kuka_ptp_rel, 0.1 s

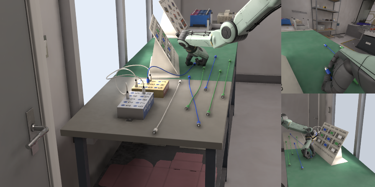R joints 42 40 41 -46 -70 125, 515 -594 3, 28 -39 -88, -82 -57 0, 14, tips 22 33 128, 23 80 130, 8 53 89, -14 49 79. Torso joints 733. Base. Camera 274 1637 673, 23 -91 -35, -97 -23 -4

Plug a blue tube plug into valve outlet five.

PTP_REL {A1 -0.05, A2 0.36, A3 -1.10, A4 -0.21, A5 0.47, A6 0.60}
GRIP(14.2)
